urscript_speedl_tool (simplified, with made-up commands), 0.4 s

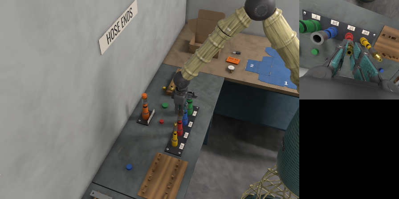R 124 1172 1037, 1 100 -1, -39 -1 -92, 17. Base. Camera 1388, -3 72 69, 100 4 0

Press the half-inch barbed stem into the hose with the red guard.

speedl(in_tool([-0.001, 0.001, 0.033, 0.00, 0.00, 0.00]), a=5)
rq_move(255)
set_base([0.000, 0.000, 0.000])
